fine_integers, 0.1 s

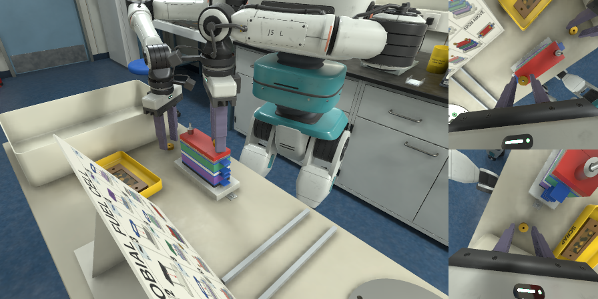R 412 -249 30, 0 0 -100, 99 16 0, 46. L 471 -19 143, 0 0 -100, -69 -72 0, 37. Base. Camera 930 305 499, -69 -46 -56, -56 83 1
41178,-24917,2962,-20402,-23876,52,4623,47078,-1912,14285,29116,-11724,10,3746,0,0,0

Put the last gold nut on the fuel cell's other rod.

41206,-24917,1699,-20414,-23893,20,4397,47071,-1859,14247,31043,-4689,18,3745,-5,1,-1
